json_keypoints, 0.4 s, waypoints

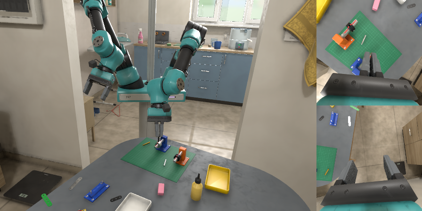R 646 -294 224, 50 -38 -78, -32 -92 24, 69. L 783 -30 102, 51 -2 -86, -4 -100 0, 4. Camera 1518 -137 536, -91 12 -39, 12 99 4
{"right": {"points": [586.6, -248.7, 317.4, 660.7, -253.5, 213.1, 631.9, -334.9, 234.4]}, "left": {"points": [721.5, -27.2, 205.4, 782.0, -42.2, 102.1, 783.0, -18.0, 102.1]}}

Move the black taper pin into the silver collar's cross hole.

{"left": {"points": [721.7, -27.3, 186.8, 782.2, -40.2, 83.5, 783.1, -20.2, 83.5]}}
